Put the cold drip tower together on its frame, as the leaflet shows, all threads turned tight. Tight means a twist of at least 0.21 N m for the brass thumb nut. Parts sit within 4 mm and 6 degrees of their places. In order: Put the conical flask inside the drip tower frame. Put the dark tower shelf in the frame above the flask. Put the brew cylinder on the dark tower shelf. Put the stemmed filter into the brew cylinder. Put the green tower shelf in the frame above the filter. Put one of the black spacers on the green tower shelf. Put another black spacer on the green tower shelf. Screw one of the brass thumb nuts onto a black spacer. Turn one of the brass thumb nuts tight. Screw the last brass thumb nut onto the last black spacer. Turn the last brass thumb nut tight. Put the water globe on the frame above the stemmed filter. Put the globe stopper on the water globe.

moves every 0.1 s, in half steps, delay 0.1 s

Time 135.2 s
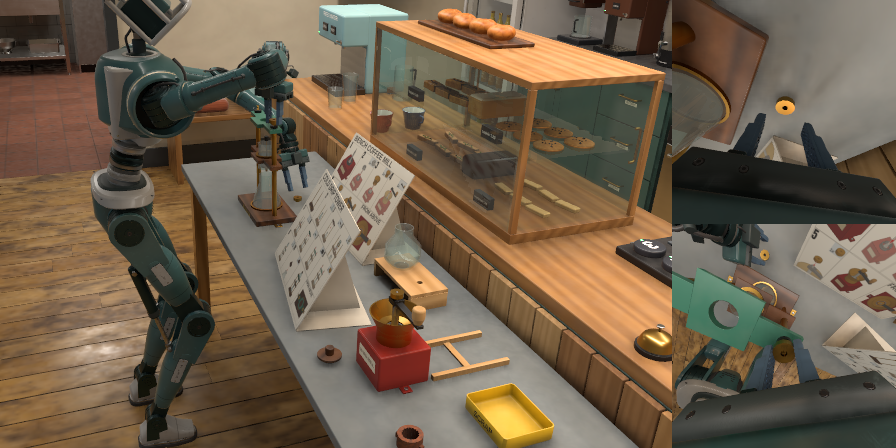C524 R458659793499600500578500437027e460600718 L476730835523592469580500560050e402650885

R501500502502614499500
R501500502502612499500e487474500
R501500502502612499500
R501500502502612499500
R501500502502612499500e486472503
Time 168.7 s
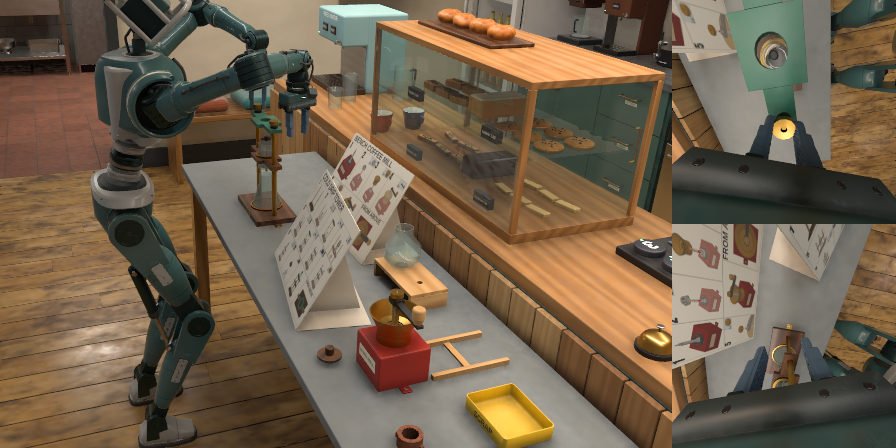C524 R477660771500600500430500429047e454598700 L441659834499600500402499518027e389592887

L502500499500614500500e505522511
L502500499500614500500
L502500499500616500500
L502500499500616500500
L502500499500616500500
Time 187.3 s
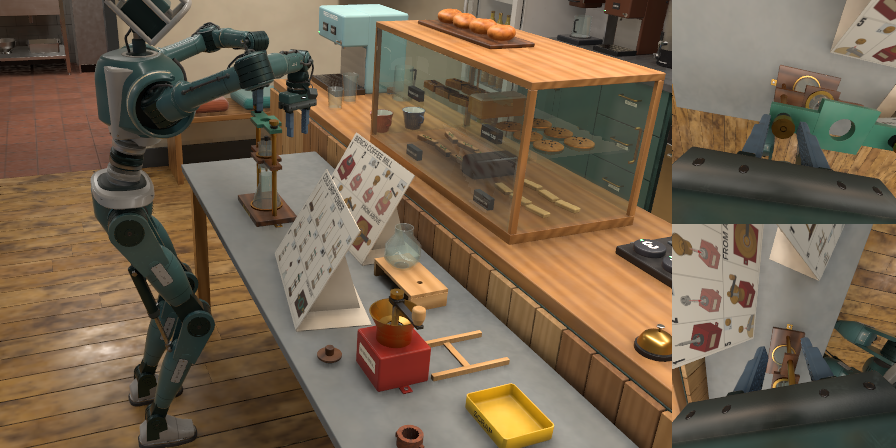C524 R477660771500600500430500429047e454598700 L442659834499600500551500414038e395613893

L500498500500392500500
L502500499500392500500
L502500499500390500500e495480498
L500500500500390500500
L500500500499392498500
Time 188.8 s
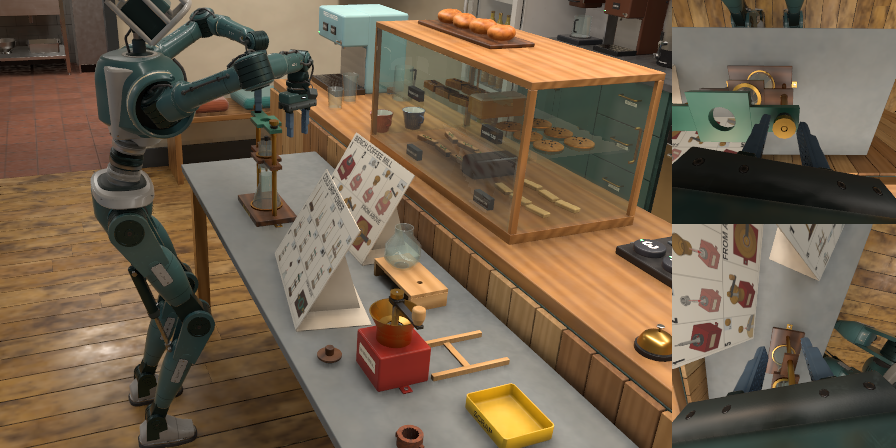C524 R477660771500600500430500429047e454598700 L442659834500600499466500594038e391599890

L500500500500392500500
L500500500500392500500
L500500500500390500500
L500500500500390500500e493470486
L500498500500414500500
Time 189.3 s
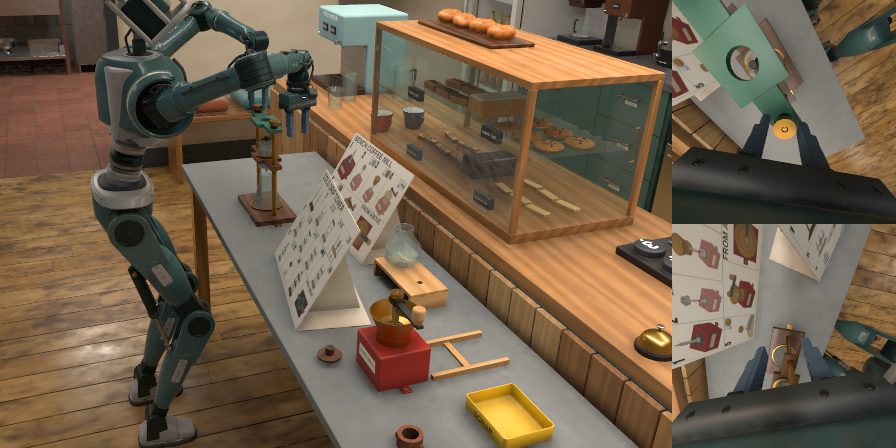C524 R477660771500600500430500429047e454598700 L442659834499600500403500524038e390592887

L500498500500456500500
L500500500
hold
L500500500500500500479
hold
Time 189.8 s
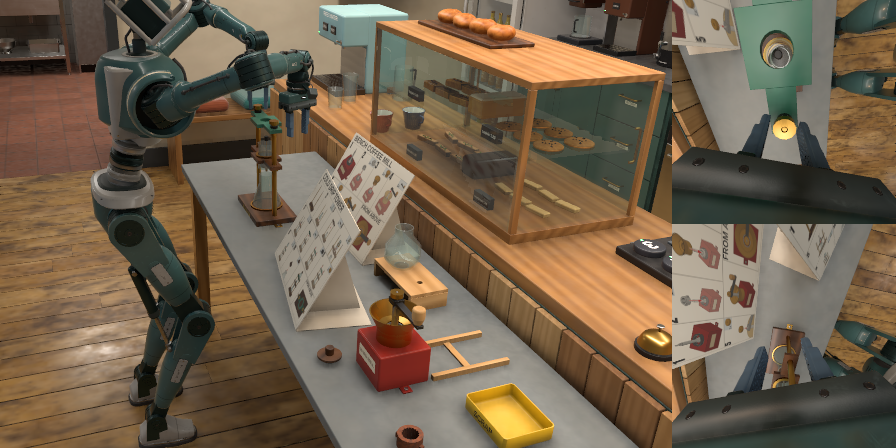C524 R477660771500600500430500429047e454598700 L442659834500600500400500495038e389591886

hold
hold
hold
hold
L501500502500524500500
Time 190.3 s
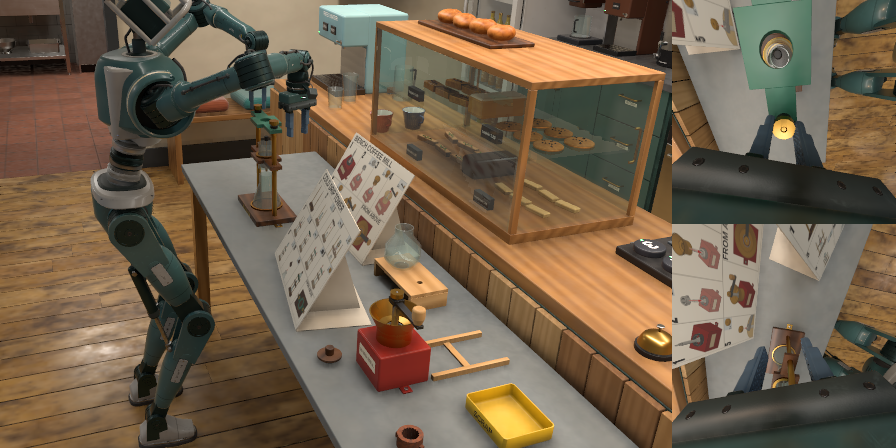C524 R477660771500600500430500429047e454598700 L442659834499600500400499495027e389591886

L503500501500566500500
L503500501500598500500
L503500501500608500500
L503500501500610500500
L503500501500610500500
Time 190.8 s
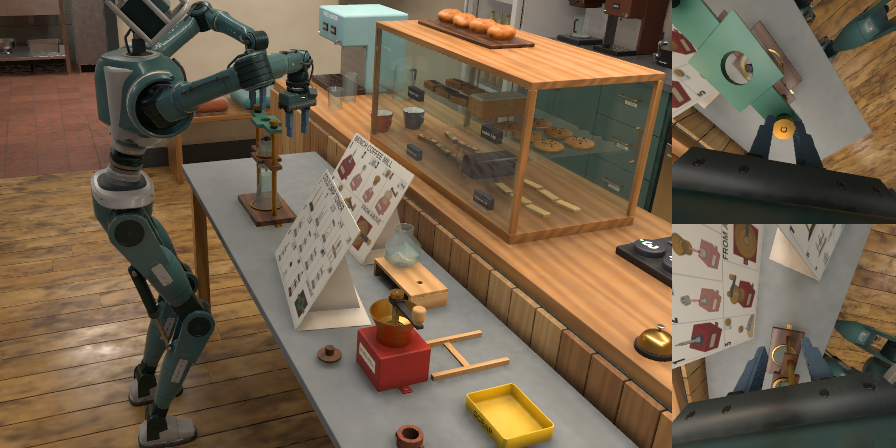C524 R477660771500600500430500429047e454598700 L441659834499600500426500567027e391597889

L502502499500610500500e505518506
L502502499500610500500
L502502499500610500500
L502502499500610500500
L502502499500610500500
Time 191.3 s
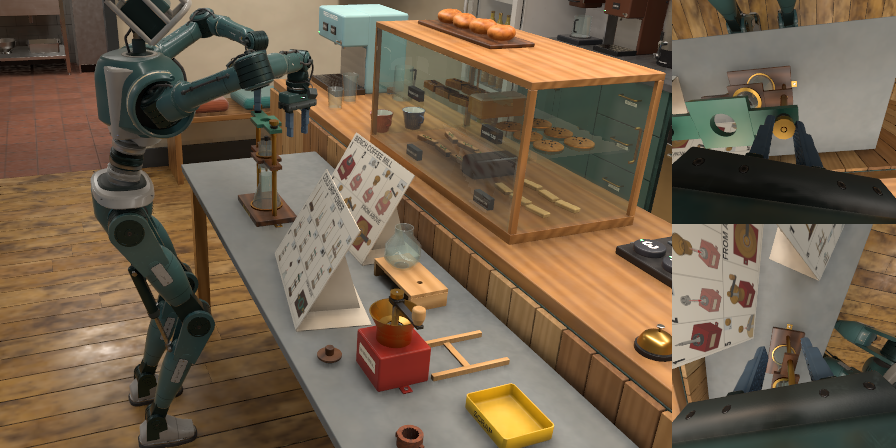C524 R477660771500600500430500429047e454598700 L441659834499600500514501599027e392602891

L502502499500610500500
L504502498500610500500e507516501
L504502498500610500500
L501502497500612500500
L501502497500612500500
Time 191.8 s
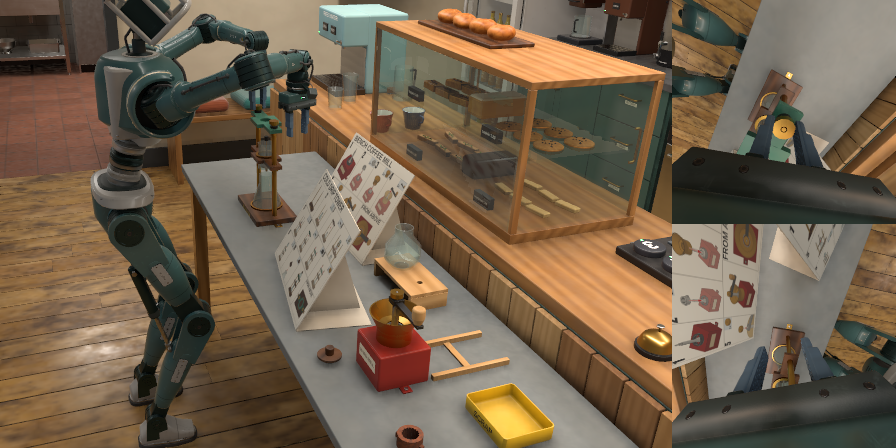C524 R477660771500600500430500429047e454598700 L441659834499600499590501543027e393607892

L501502497500610500500
L501502497500610500500e506512499
L501502497500610500500
L501502497500610500500
L501502497500612500500
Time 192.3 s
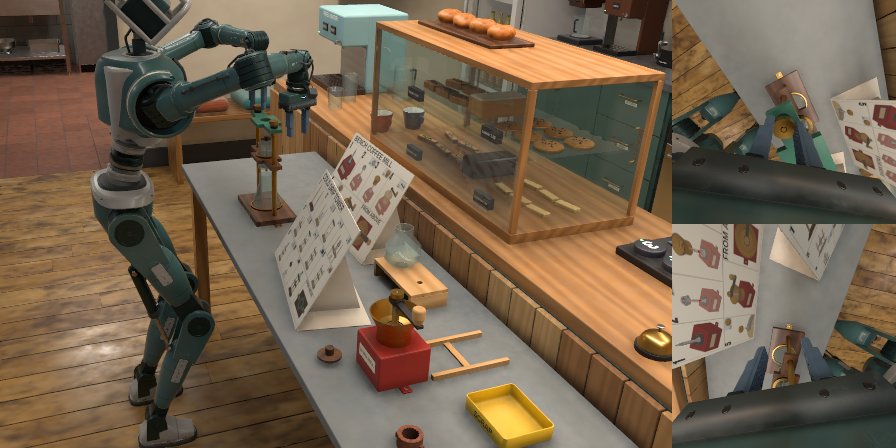C524 R477660771500600500430500429047e454598700 L442659834499600499586500450027e395611893

L501502497500612500500
L501502497500612500500
L501502497500610500500e503510501
L499502498500610500500
L499502498500610500500
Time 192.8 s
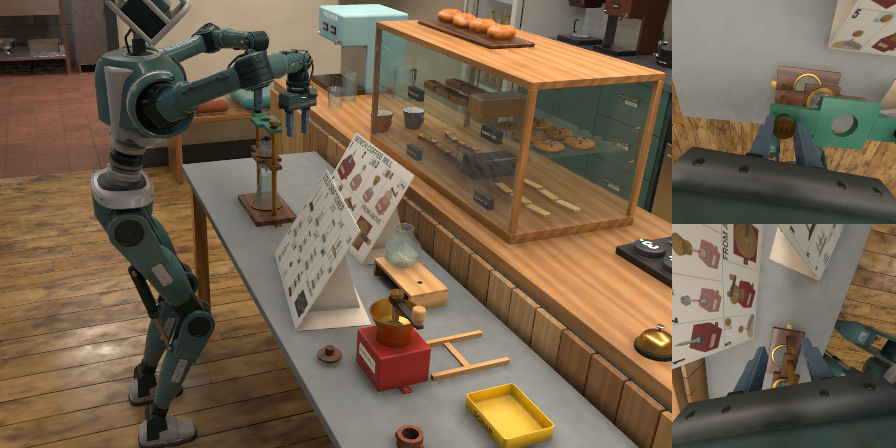C524 R477660771500600500430500429047e454598700 L442659834499600500505500400027e396615893

L499502498500610500500
L499502498500610500500
L499502498500586500500
L499502498500544500500
hold
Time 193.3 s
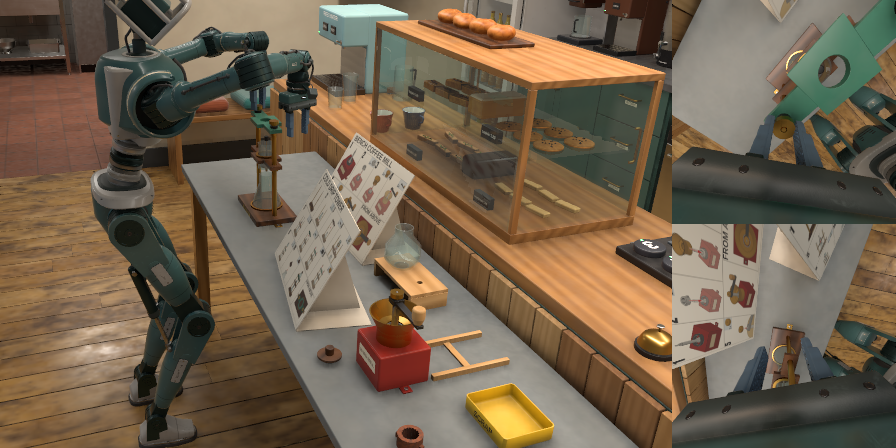C524 R477660771500600500430500429047e454598700 L442659834499600500433499425027e397618893

hold
L499502498500500500511
hold
hold
hold
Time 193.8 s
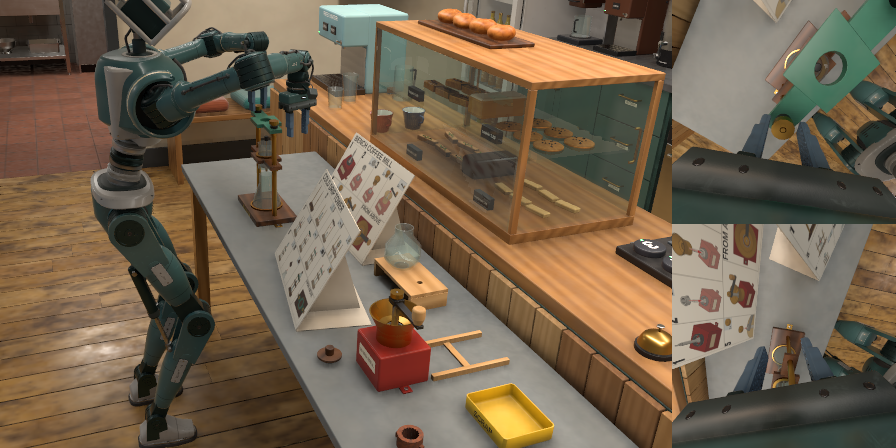C524 R477660771500600500430500429047e454598700 L442660834499600500433499426038e397619893

L501500502500492500500
L501500502500456500500e497488499
L500500500500416500500
L500498500500396500500
L500498500500392500500
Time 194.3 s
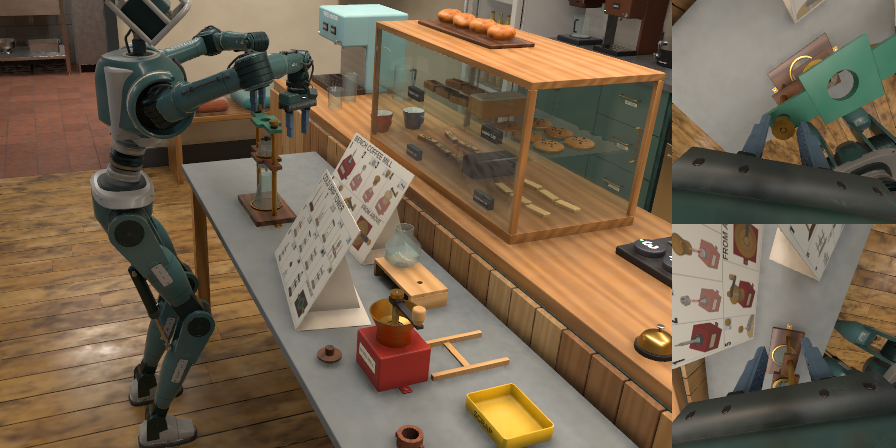C524 R477660771500600500430500429047e454598700 L442660834499600500476500403038e396616893

L500500500500390500500e496484500
L500502500500390500500
L500500500500390500500
L500500500500390500500
L500498500500392500500e495480498
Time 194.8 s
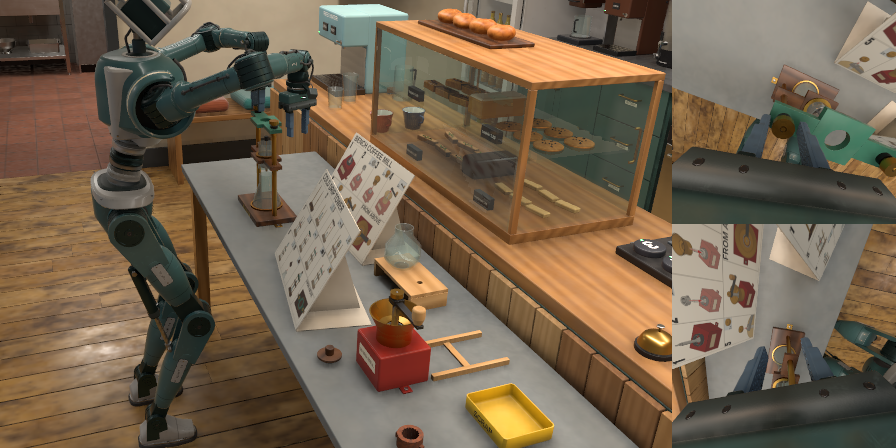C524 R477660771500600500430500429047e454598700 L442660834499600500567500426038e395613893

L500500500500390500500
L500500500500390500500
L501500502500390500500
L500500500499392498500e493480499
L500500500499392498500
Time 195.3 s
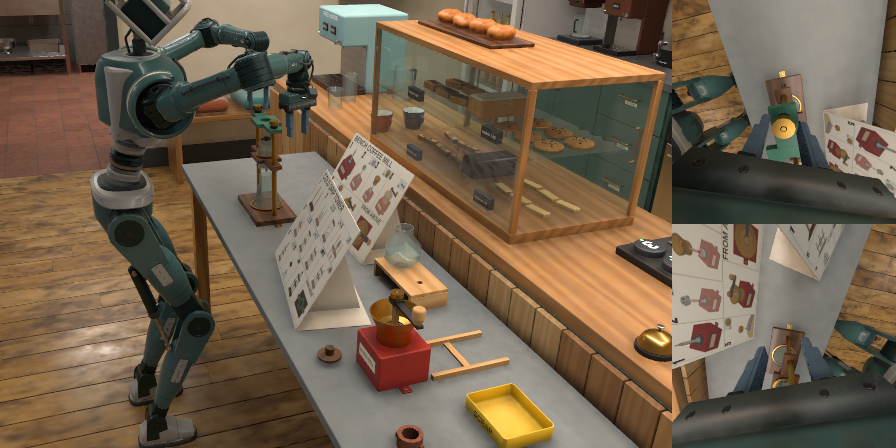C524 R477660771500600500430500429047e454598700 L442660834499600499599501515038e394609892

L500498500500390500500
L500500500500390500500
L500500500500392500500
L500500500500392500500e495476494
L500498500500390500500
